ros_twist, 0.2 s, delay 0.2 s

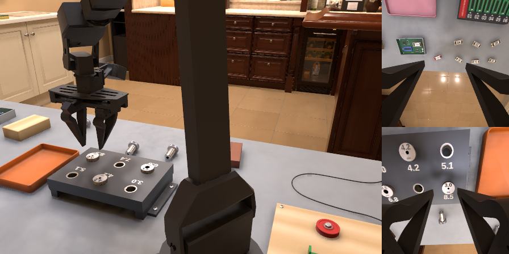R 264 -164 82, -1 0 -100, -1 100 0, 38. L 397 470 238, 1 -2 -100, 1 100 -2, 66. Camera -205 -539 370, 86 31 -41, 34 -94 1

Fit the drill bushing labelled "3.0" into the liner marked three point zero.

right_twist: {linear: {x: 0.010, y: 0.009, z: -0.019}, angular: {x: 0.02, y: -0.04, z: 0.00}}
right_gripper: {position: 0.038}
left_twist: {linear: {x: 0.000, y: 0.000, z: 0.000}, angular: {x: 0.00, y: 0.00, z: 0.00}}
left_gripper: {position: 0.066}
